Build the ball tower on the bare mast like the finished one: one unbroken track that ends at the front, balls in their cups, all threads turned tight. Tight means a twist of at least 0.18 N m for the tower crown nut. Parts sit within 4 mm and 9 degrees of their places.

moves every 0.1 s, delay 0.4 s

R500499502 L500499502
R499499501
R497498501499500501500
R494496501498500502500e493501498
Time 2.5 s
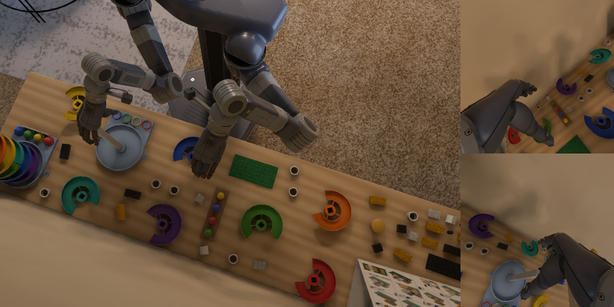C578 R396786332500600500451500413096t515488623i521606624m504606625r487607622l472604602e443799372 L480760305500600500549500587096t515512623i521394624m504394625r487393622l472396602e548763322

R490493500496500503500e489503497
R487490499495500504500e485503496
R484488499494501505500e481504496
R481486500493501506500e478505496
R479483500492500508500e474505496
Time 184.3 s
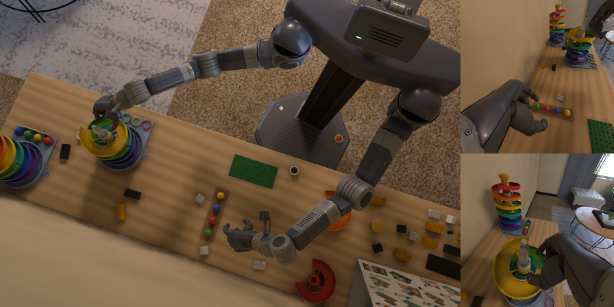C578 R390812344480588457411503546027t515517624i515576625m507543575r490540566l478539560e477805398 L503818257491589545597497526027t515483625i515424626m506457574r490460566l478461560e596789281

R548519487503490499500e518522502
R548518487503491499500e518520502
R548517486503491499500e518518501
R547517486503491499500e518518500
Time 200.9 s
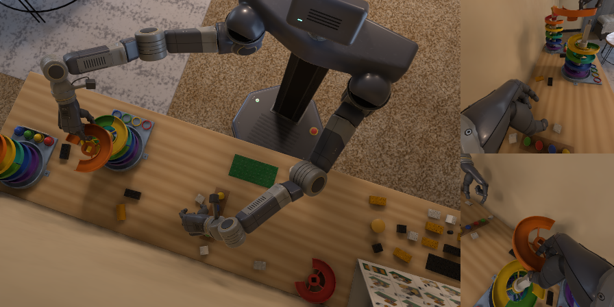C578 R383791331521598494488496401020t515523624i515570625m507545562r489543556l478542551e434769397 L466818269491589545597497524027t515483625i515424626m506457574r490460566l478461560e560789293

hold
hold
hold
hold
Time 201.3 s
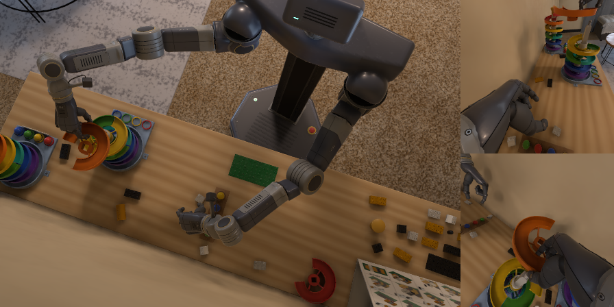C578 R381791332520598494488496401020t515523624i515570625m507545562r489543556l478542551e433769398 L464818270491589545597497524027t515483625i515424626m506457574r490460566l478461560e558789293

hold
hold
hold
hold
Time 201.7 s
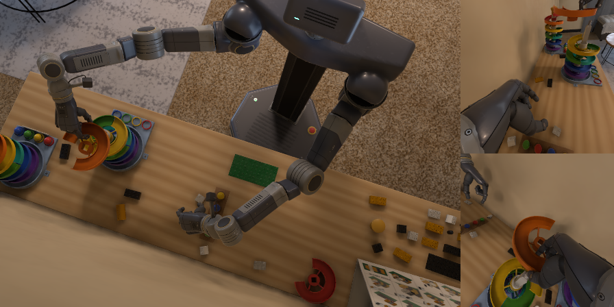C578 R381791332520598494488496401020t515523624i515570625m507545562r489543556l478542551e433769398 L464818270491589545597497524027t515483625i515424626m506457574r490460566l478461560e558789293

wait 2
R504500518500500499500
R506501535500500498500
R505501538
R504501532500500499500
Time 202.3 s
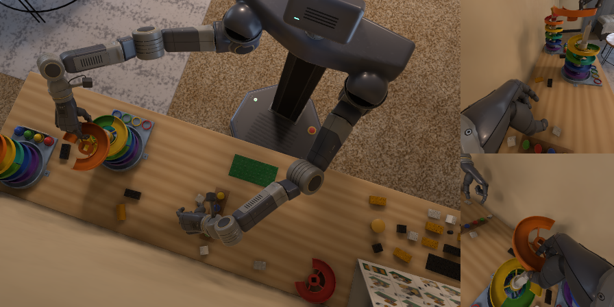C578 R381791332520598494488496401020t515523624i515570625m507545562r489543556l478542551e433769398 L464818270491589545597497524027t515483625i515424626m506457574r490460566l478461560e558789293

R504500523500500498500
R504500515
R504500510
R503500508
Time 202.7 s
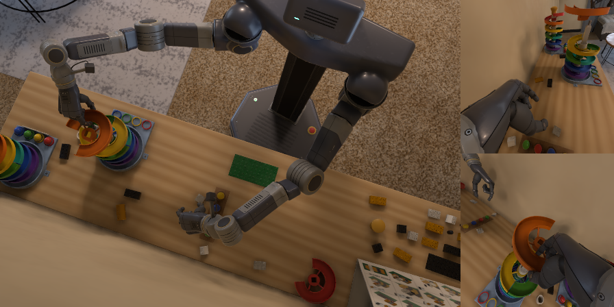C578 R382792343522597494488496401020t515523624i515570625m507545562r489543556l478542551e432774407 L464818270491589545597497524027t515483625i515424626m506457574r490460566l478461560e558789293

R502502505
R502505502
R502508501
R501510500
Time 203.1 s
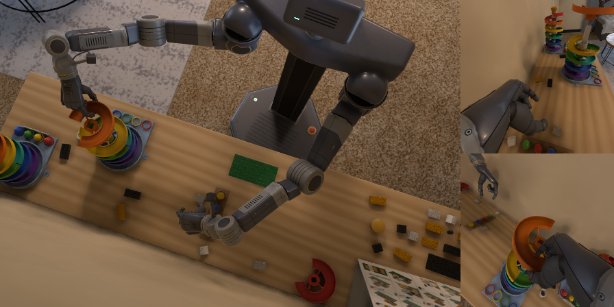C578 R383792351524597494488497401020t515523624i515570625m507545562r489543556l478542551e432776413 L464818270491589545597497524027t515483625i515424626m506457574r490460566l478461560e558789293

R501510500
R502509500
R502508501e501503502
R502508501
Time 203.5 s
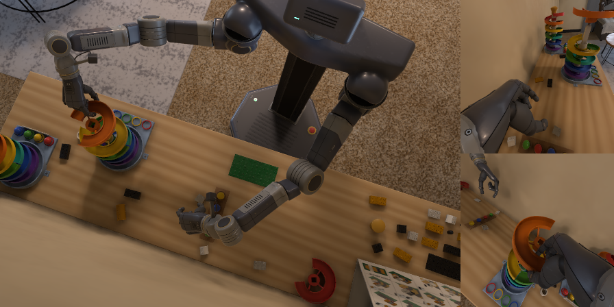C578 R383796352524597494488497401020t515523624i515570625m507545562r489543556l478542551e433778414 L464818270491589545597497524027t515483625i515424626m506457574r490460566l478461560e558789293

R502508501
R502508501
R502505501
hold
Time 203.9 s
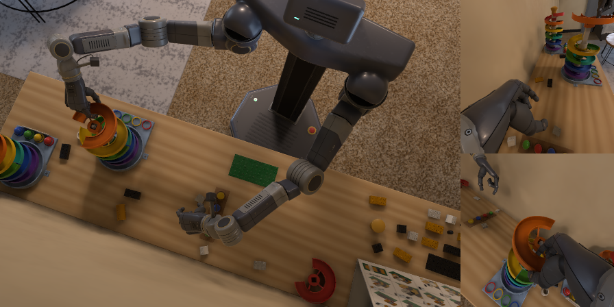C578 R383800352524597494488497401020t515523624i515570625m507545562r489543556l478542551e433781415 L464818270491589545597497524027t515483625i515424626m506457574r490460566l478461560e558789293

hold
hold
R501511500500500499500
R501524500500500498500
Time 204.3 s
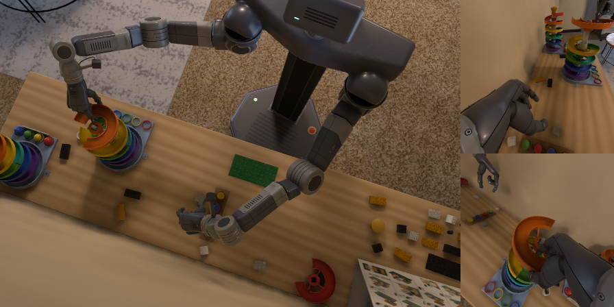C578 R383803352524597494488497401020t515523624i515570625m507545562r489543556l478542551e434783416 L464818270491589545597497524027t515483625i515424626m506457574r490460566l478461560e558789293

R501528501500500498500
R501525501
R502520500
R503514500
R502506501
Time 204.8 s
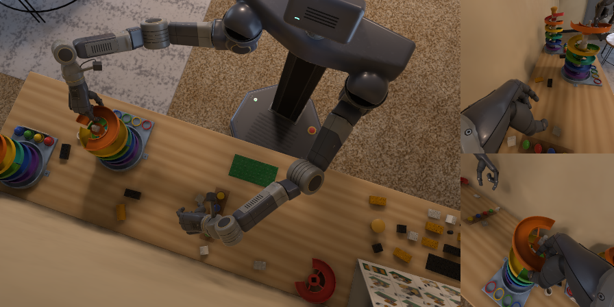C578 R383809352525597494488497401020t515523624i515570625m507545562r489543556l478542551e434786415 L464818270491589545597497524027t515483625i515424626m506457574r490460566l478461560e558789293

hold
hold
hold
hold
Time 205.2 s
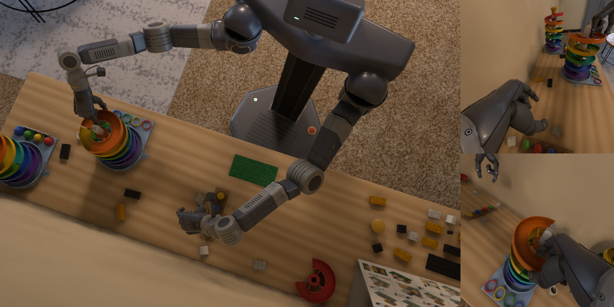C578 R383818352526596494488497401020t515523624i515570625m507545562r489543556l478542551e435791415 L464818270491589545597497524027t515483625i515424626m506457574r490460566l478461560e558789293

hold
R501498501
hold
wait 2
R502499501t501510498i501490498
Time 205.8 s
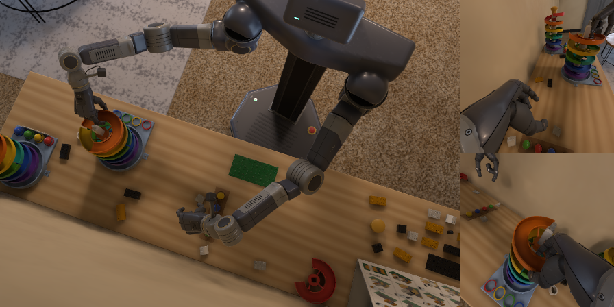C578 R383819352526596494488497401020t515523624i515570625m507545562r489543556l478542551e435791415 L464818270491589545597497524027t515483625i515424626m506457574r490460566l478461560e558789293

Rt500499500i500499500
Rt500498500i500501500
Rt500497500i500502500
R502499501t500497500i500503500
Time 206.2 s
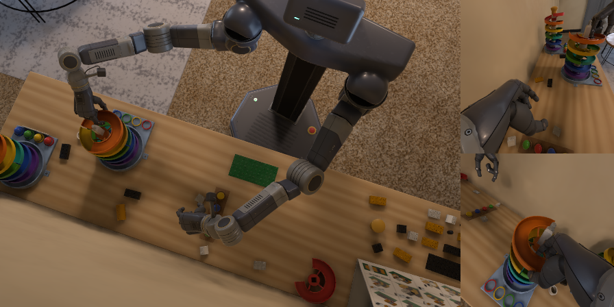C578 R383819352526596494488497401020t515523624i515571625m507545562r489543556l478542551e435791415 L464818270491589545597497524027t515483625i515424626m506457574r490460566l478461560e558789293

Rt500497500i500503500
hold
R502497501m500499504r500498504l501498502
R502489502t500499500i500501500m500498507l501498503
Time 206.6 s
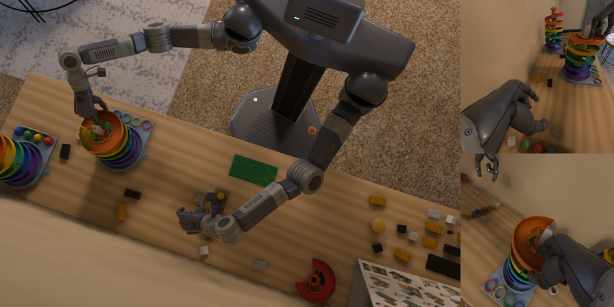C578 R383819352526596494488497401024t515520624i515573625m507545562r489543556l478542551e435791415 L464818270491589545597497524027t515483625i515424626m506457574r490460566l478461560e558789293

R502479504m500499508r500498507l501498506
R504471514m500499507r500500504e497485509
R510469523500499500500m500500505r500500504
R527481518500497499500l500500502
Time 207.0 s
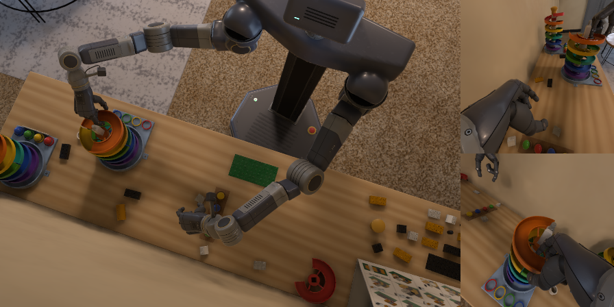C578 R383818353526596494488497401027t515518624i515576625m507544564r490542557l478541552e435791415 L464818270491589545597497524027t515483625i515424626m506457574r490460566l478461560e557789293

R543496506500496498500r500500502l500500502
R550508495500495498500m500500501r500500502
R551514488500494498500e513529509
R550516486501494498500r500499501l501500501e513526506
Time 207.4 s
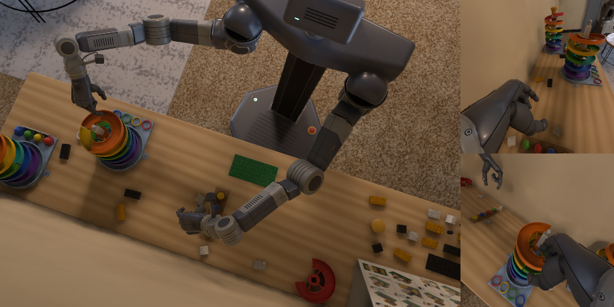C578 R386806359526596494488497401027t515517624i515576625m507543573r490541563l479539557e435787420 L464818270491589545597497524027t515483625i515424626m506457574r490460566l478461560e557789293

R549516486501495498500e513525502
R549516486500495497500r500499501e513525500
R549515486500495497500e513523498
R549515486500495498500e513522497
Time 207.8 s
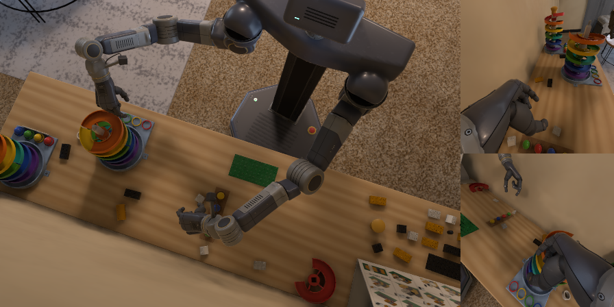C578 R407811357529596497496498400027t515517624i515576625m507543574r490541565l478539559e441799427 L464818270491589545597497524027t515483625i515424626m506457574r490460566l478461560e557789293

R549516485500494498500e513521496
R549516486501494498500
R549515486501495498500
R548515486500495498500
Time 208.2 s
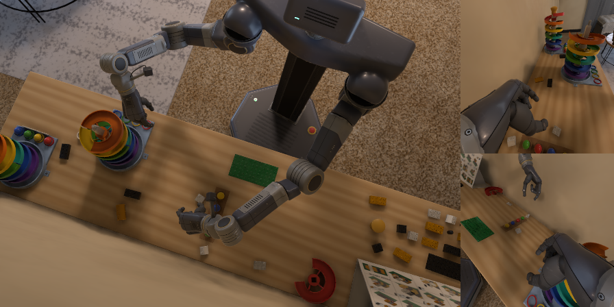C578 R426817351531595500503499400027t515517624i515576625m507543574r490540566l479539560e447810428 L464818270491589545597497524027t515483625i515424626m506457574r490460566l478461560e557789293

R548516486500495498500e513516493
R549516486501495498500
R549515486501495498500
R549516486500495499500
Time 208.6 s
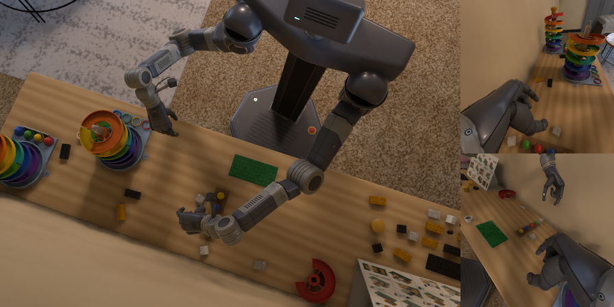C578 R447824345534594503511500401027t515517624i515576625m507543574r490540566l479539560e453819426 L464818270491589545597497524027t515483625i515424626m506457574r490460566l478461560e557789293

R548516486500495499500
R548515487501494498500e510510488
R548515487501494498500e509509487
R549516486500495499500e510509486
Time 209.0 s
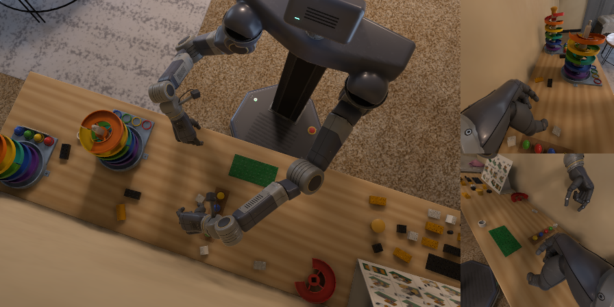C578 R471832337536593508520500402027t515517624i515576625m507543574r490540566l479539560e459826422 L464818270491589545597497524027t515483625i515424626m506457574r490460566l478461560e557789293

R549516486500495499500e510509485
R549516486501495498500e509508483
R548516486501495498500e508506481
R548516486500495499500e507505480
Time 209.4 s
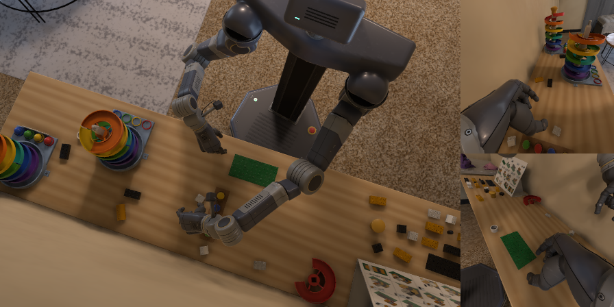C578 R493840331538592512529501404027t515517624i515576625m507543574r490540566l479539560e464832417 L464818270491589545597497524027t515483625i515424626m506457574r490460566l478461560e557789294

R548516487500495499500e506504478
R548516487501495498500
R548515486501496498500
R548515486500496499500
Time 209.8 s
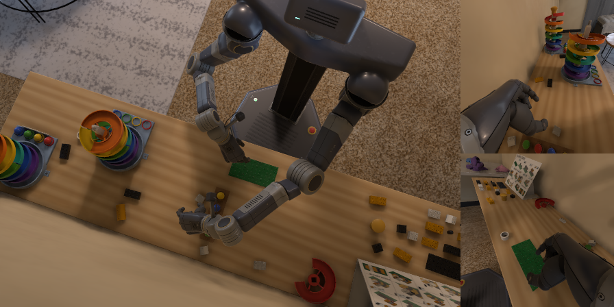C578 R511846326539591516536501407027t515517624i515576625m507543574r490540566l479539560e468835409 L464818270491589545597497524027t515483625i515424626m506457574r490460566l478461560e557789294

R548516486500495499500
R546515486500495498500
R543514487501496498500e507494468
R533511490500497499500
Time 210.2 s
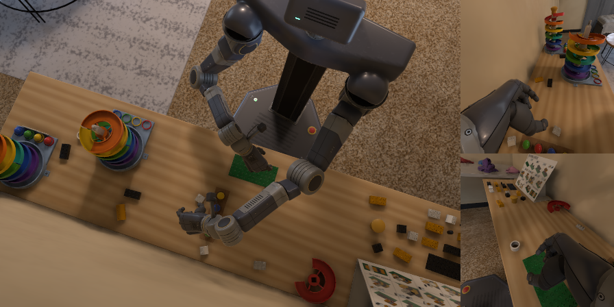C578 R535854319539590521544502410027t515517624i515576625m507543574r490540566l479539560e471836398 L464818270491589545597497524027t515483625i515424626m506457574r490460566l478461560e557789293

R522507493500498499500
R512503496
R505500498
R501500500
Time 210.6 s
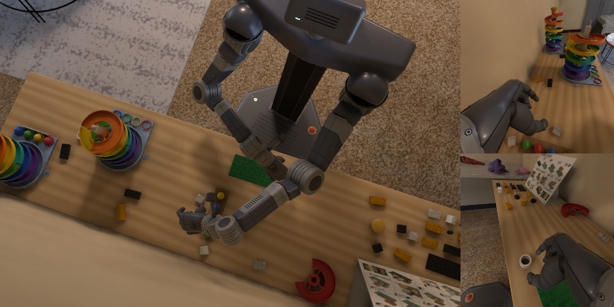C578 R555861313539588526551503414027t515517624i515576625m507543574r490540566l479539560e475835384 L464818270491589545597497524027t515483625i515424626m506457574r490460566l478461560e557789293

hold
hold
hold
hold
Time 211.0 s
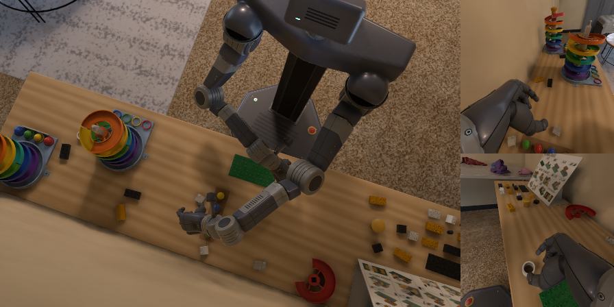C578 R560863311539588526552503414027t515517624i515576625m507543574r490540566l479539560e477834379 L464818270491589545597497524027t515483625i515424626m506457574r490460566l478461560e557789293

hold
R500500501
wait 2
R505513503t500496500i500503500
R510525505
R509527505i500503500
R505523503
R503518501
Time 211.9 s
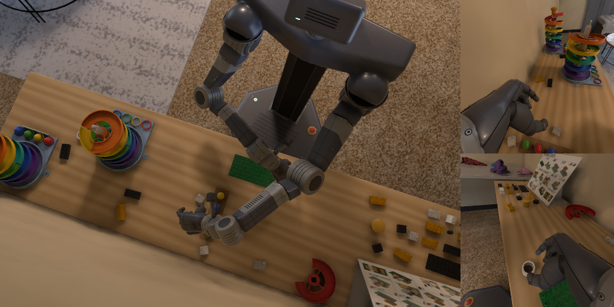C578 R560863311539588526552502414027t515517624i515576625m507543574r490540566l479539560e477834379 L464818270491589545597497524027t515483625i515424626m506457574r490460566l478461560e557789293

R501513501
R500506501
R500501501
hold
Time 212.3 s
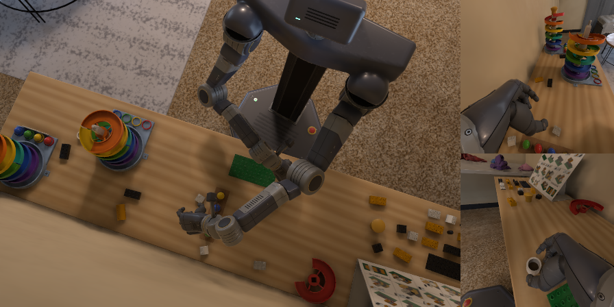C578 R563874313539588526552503414032t515514624i515580625m507543574r490540566l479539560e480837382 L464818270491589545597497524027t515483625i515424626m506457574r490460566l478461560e557789293

hold
Rt500506500i500495500
hold
Ri500495500
Rt500504500i500495500
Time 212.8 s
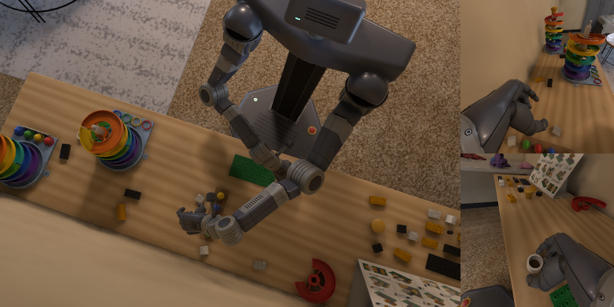C578 R563878313539588526552503414033t515514624i515580625m507543574r490540566l479539560e481837383 L464818270491589545597497524027t515483625i515424626m506457574r490460566l478461560e557789293

Rt500503500i500495500
Rt500503500i500495500
Rt500503500i500494500
Ri500496499r500500499
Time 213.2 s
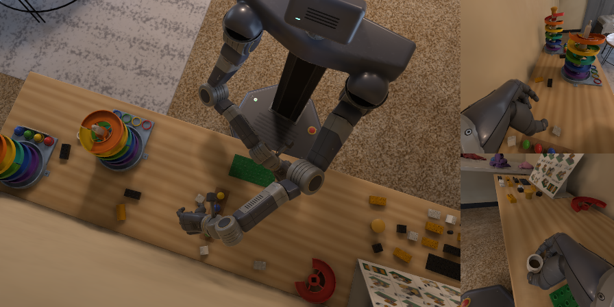C578 R563877313539588526552503414025t515519624i515575625m507543574r490540566l479539560e481837383 L464818270491589545597497524027t515483625i515424626m506457574r490460566l478461560e557789293

Rt501507499i501493498m500500498r500500497l500500498
Rt501512498i501490497m500500497
R500496499m500500497r500500497l501500497
R498489496t501512498i501489498m500500497r500500497l501501497e494494491
R493481493m500500497
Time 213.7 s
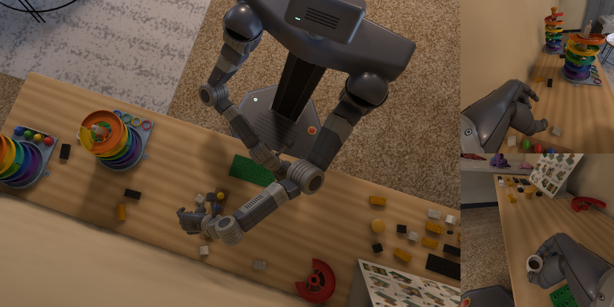C578 R563877313539588526552502414021t515520624i515570626m507543574r490540566l479539560e481837383 L464818270491589545597497524027t515483625i515424626m506457574r490460566l478461560e557789293

R486473490500501500500m500500497r500500497l500500498
R477469491500503500500m500500497r500500497l500500498
R466468495500505500500
R459471500500507500500m500500497r500501497l500501498
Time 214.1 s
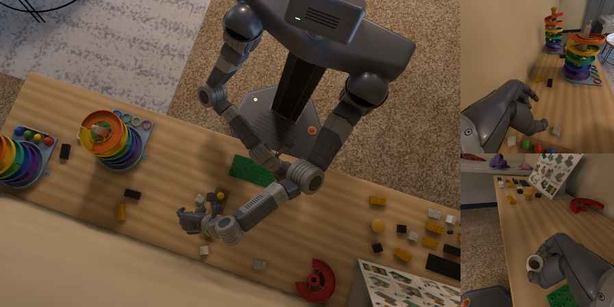C578 R563875312539588526551502414020t515522624i515570625m507543571r490540563l479539557e480836381 L464818270491589545597497524027t515483625i515424626m506457574r490460566l478461560e557789293

R455474503500508500500e484498519
R454477504500508500500m500500497l500501498e485498520
R453478505500508500500e487498520
R453479506500509500500m500501498r500501499
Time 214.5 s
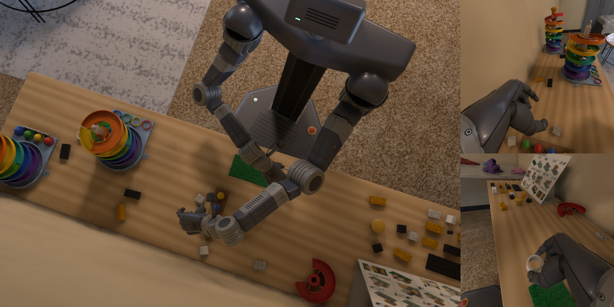C578 R552863308540588524548502412020t515522624i515570625m507543567r490540559l479540554e475834381 L464818270491589545597497524027t515483625i515424626m506457574r490460566l478461560e557789293

R453479506501509501500
R454479506501508501500
R454478505500508500500m500501500r500501499l500501499
R453478505500508500500e485491511
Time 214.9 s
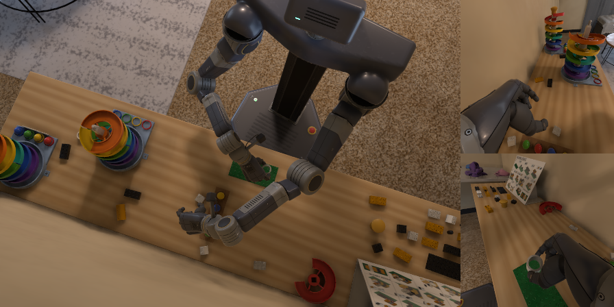C578 R529851310544588517534502406020t515522624i515570625m507543564r490541557l478541552e469834391 L464818270491589545597497524027t515483625i515424626m506457574r490460566l478461560e557789294

R453478505501508500500e483489509
R453479505501509500500e485489508
R454479505500509500500e486489508
R454478506500508501500e485488507
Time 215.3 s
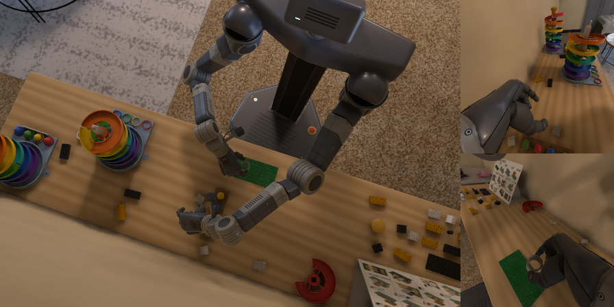C578 R508841312546588511521502402020t515522624i515570625m507545563r490542556l478542551e465833398 L464818270491589545597497524027t515483625i515424626m506457574r490460566l478461560e557789294

R454478506500508501500e484487505
R454478505500509500500e484486505
R454478505500509500500e485484504
R454479505500509500500e485483503
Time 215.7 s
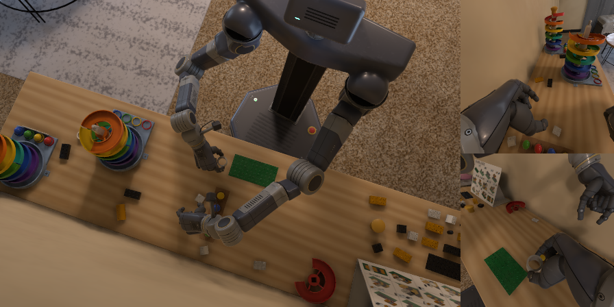C578 R487832314547588505508502400021t515522624i515570625m507545563r490542556l478542551e459828403 L464818270491589545597497524027t515483625i515424626m506457574r490460566l478461560e557789294

R455479505500508500500e485482502
R455478505500508500500e485481501
R454478505500509500500e485480501
R454478505500509501500
